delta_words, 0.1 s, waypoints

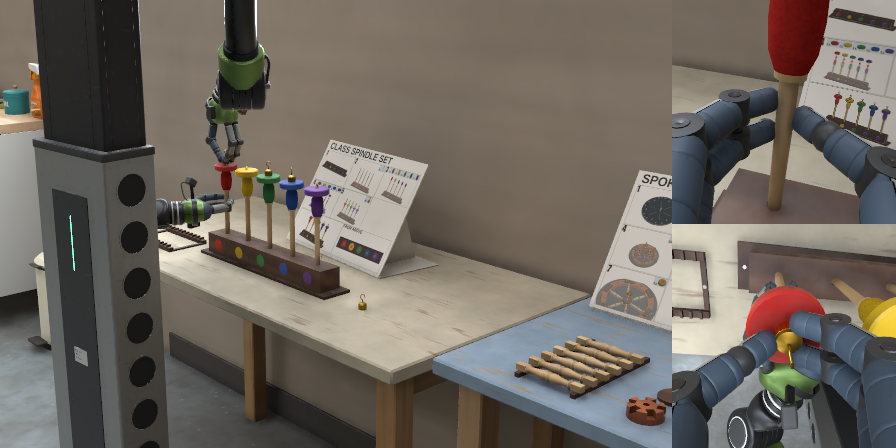R -285 477 2402, 4 100 -3, 79 -5 -61, 8, tips 0 -13 144, 12 12 146, -12 12 146. L -286 594 2397, 59 0 80, 80 0 -59, 6, tips 0 13 145, 12 -11 146, -12 -11 146. Base. Camera 740, 0 26 96, 100 0 0

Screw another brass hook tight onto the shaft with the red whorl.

R away 1 tipaway 1 cw 29 close 8t500501499i500499499m500499499 L right 0 ccw 6 close 6t500489496i500509496m500510496
